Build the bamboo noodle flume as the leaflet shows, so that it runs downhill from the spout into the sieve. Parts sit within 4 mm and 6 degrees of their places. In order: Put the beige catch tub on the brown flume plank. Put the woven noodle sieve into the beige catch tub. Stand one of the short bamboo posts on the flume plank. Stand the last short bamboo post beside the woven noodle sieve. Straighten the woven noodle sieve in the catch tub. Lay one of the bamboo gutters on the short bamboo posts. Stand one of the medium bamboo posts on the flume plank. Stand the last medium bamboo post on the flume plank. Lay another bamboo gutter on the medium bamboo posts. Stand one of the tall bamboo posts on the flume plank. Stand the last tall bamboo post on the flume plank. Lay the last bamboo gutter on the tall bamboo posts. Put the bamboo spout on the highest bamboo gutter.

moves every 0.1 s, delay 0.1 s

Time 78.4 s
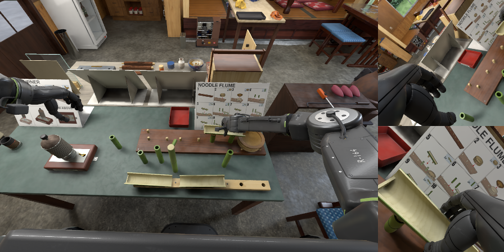C553 R548664366502600499502501600049t512511605i517571605m503572605r489573602l477568592e587573299 L411585325500600500463500407034t512484605i518437605m503438605r489437602l477435592e371552236

hold
Rt502523496
hold
hold
hold
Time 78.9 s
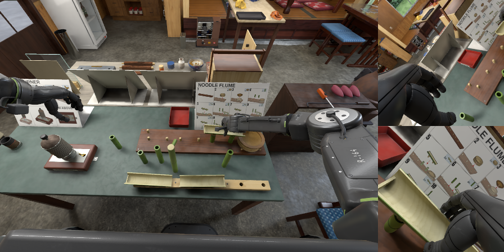C553 R548664366502600499502501600049t513511605i518571605m503572605r489573602l477568592e587573299 L411585325500600500463500407034t512484605i518437605m503438605r489437602l477435592e371552236

Rt501520496i500489499m501494499r500497500 L499509503500498500500t500501500i500499500m500498500r500498500l500498500
Rt500508499i500495500m500497500r500499500 L497519507500496500500t500507500i500493500m500493500r500493500l500493500
R500498499t500499500i500501500m500501500r500501500 L495533513500494500500t500512500i500488500m500488500r500488500l501491500
R500496499t500499500l500501500 L493542517500492500500i500490500
R501487499t500499500i500502500m500502500r500502500l500503500 L492551521500489500500
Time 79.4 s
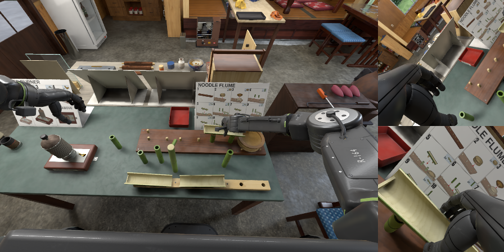C553 R548664366502600499502501600052t513508604i518572605m503573605r489574602l477568592e587572299 L410592328500600500467500405050t512492605i518429606m503429605r489429602l477427592e371552238

R503476497t500499500i500502500m500502500r500503500l500503500 L490556523501487500500l500497499
R510464490t500496500i500505500m500505500r500505500l500505500 L490560524501486501500
R520456480t500488500i500511500m500509500r500510500l500511497 L490561525501485501500
R531455469i500508500r500507500l500510497e546466476 L490562525501485501500
R540458460500500501500t500493500i500503500m500503500r500503500e551467467 L490562525501484500500
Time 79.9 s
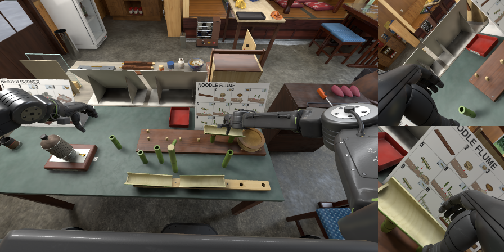C553 R551653363502600500502500600069t513500605i518582606m503581606r489582602l477578590e597564295 L405614337500600499485499401058t512496605i518426605m503425605r489425602l477424591e373553249

R546462455t500499500i500498500r500499500 L490562525501484501500
R549464452 L490562525501484501500e514516543
R549466451 L490562525501484501500e517517544
R549466450499500501500e547488433 L489561526501485500500
R549466450e543490428 L489560525501486500500
